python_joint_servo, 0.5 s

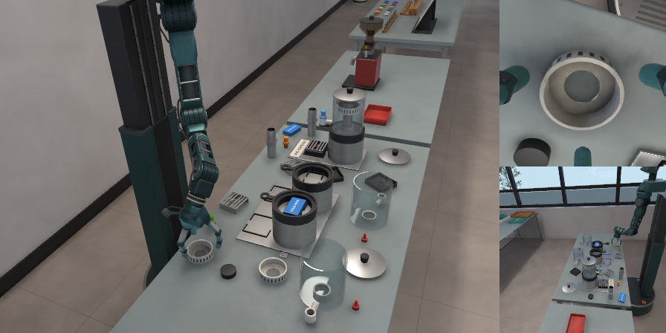R joints 53 6 76 -35 -60 -116, 257 -330 51, 0 0 -100, 26 97 0, 108, tips 0 -60 152, 55 32 153, -54 31 153. Torso joints 811. Base. Camera 880 -1210 1008, -37 76 -54, 91 40 -5
arm.servo_j([0.932, 0.109, 1.333, -0.617, -1.055, -2.031])
arm.gripper.move(0.108)
arm.move_thumb(0.000, -0.060, 0.152)
arm.move_index(0.055, 0.032, 0.153)
arm.move_middle(-0.054, 0.031, 0.153)
torso.move(0.811)
base.move(0.000, 0.000, 0.000)

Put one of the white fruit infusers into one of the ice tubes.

arm.servo_j([0.926, 0.137, 1.188, -0.672, -0.966, -1.937])
arm.gripper.move(0.096)
arm.move_thumb(0.000, -0.057, 0.152)
arm.move_index(0.049, 0.028, 0.153)
arm.move_middle(-0.047, 0.027, 0.153)
